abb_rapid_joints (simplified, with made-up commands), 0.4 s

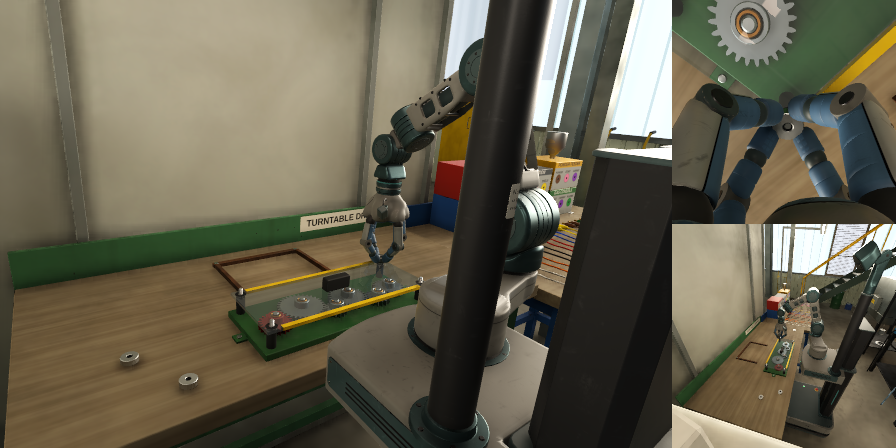R joints 77 -79 11 122 0 48 5, 412 -151 75, -1 0 -100, 100 -5 -1, 21, tips 0 -14 154, 18 0 157, 0 25 159, -20 0 157. Torso joints 583. Base. Camera -289 506 443, 77 -56 -30, -57 -82 6
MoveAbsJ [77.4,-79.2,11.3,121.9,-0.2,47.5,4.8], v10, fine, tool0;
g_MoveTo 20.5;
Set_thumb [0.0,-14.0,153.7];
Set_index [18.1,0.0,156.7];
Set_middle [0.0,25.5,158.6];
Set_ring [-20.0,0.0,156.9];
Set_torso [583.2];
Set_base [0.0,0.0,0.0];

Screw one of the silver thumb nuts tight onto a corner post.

MoveAbsJ [73.7,-74.8,9.9,123.9,0.2,46.2,54.8], v50, fine, tool0;
g_MoveTo 6.0;
Set_thumb [0.0,-6.3,149.6];
Set_index [-1.0,-2.0,146.7];
Set_middle [-1.0,-0.5,145.6];
Set_ring [2.0,-2.0,144.9];
Set_base [0.1,0.0,0.0];
